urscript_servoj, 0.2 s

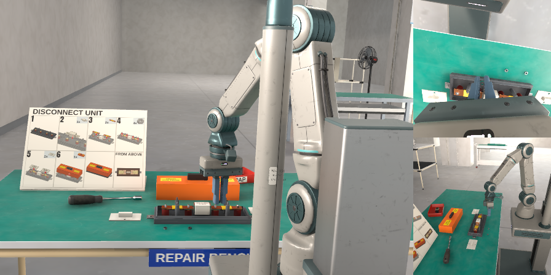R joints -16 7 15 131 -2 42 19, 358 171 934, 0 0 -100, -22 98 1, 9. Torso joints 469. Base. Camera -860 358 1339, 98 -12 -18, -11 -99 4
servoj([-0.2740, 0.1210, 0.2572, 2.2908, -0.0371, 0.7346, 0.3336])
rq_move(234)
set_torso([0.469])
set_base([0.000, 0.000, 0.0000])

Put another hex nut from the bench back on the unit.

servoj([-0.2127, 0.1591, 0.2954, 2.2360, -0.0605, 0.7574, -0.1435])
rq_move(255)
set_base([0.000, 0.000, -0.0003])
